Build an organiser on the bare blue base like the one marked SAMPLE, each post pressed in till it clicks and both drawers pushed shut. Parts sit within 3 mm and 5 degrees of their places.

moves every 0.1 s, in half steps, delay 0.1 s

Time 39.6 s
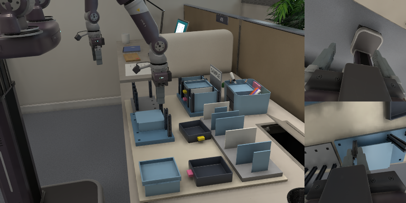C523 R502609506500600500516500401013e463494499 L421590609500600500536500407094e420463609

hold
hold
R497518500
R497508500
R497500500
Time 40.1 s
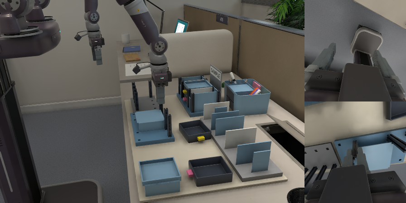C523 R502609506501600500516500401013e463495499 L421590609500600500536500407094e420463609

R497492500
hold
hold
R497492500
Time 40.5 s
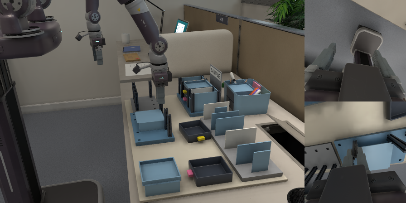C523 R502609506500600500516500401013e463493499 L422590609500600500536500407094e420463608

hold
hold
R499498498
R499502498498500501515
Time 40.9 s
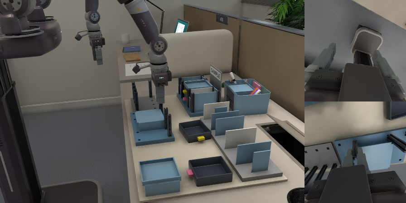C523 R502608506501600501516501401013e463493499 L422590609500600500536500407094e419463609

hold
hold
hold
hold
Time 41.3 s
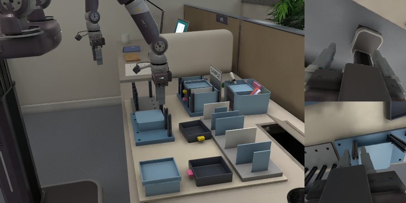C523 R502608506500600500516500401028e463494499 L422590609500600500536500407094e420463609

hold
R497480500
R495460504
R492450525
R488452550
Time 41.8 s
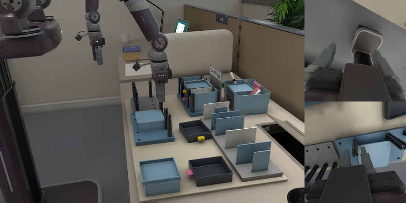C523 R502605507500600500516500401028e462490499 L422590609500600500536500407094e420463609

R483468575
R481486591500500500500
R479496598
R479496598
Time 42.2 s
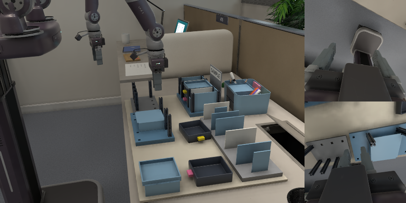C523 R499598521500600500516500401028e459485509 L422590609500600500536500407094e420463609

R479496598
R479494598
R479494598
R477496596502502499500
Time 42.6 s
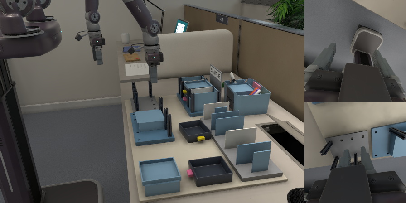C523 R495597543500600500516500401028e454487522 L422590609500600500536500407094e420463608

R481498591
R483502578
R489516549
R493528522
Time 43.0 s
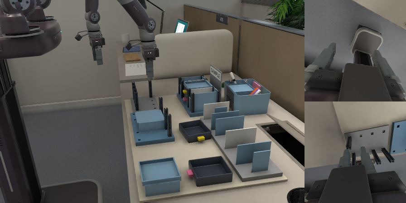C523 R491597562501600500515500401028e450492532 L422590610500600500536500407094e420463608

R498522504
hold
hold
hold
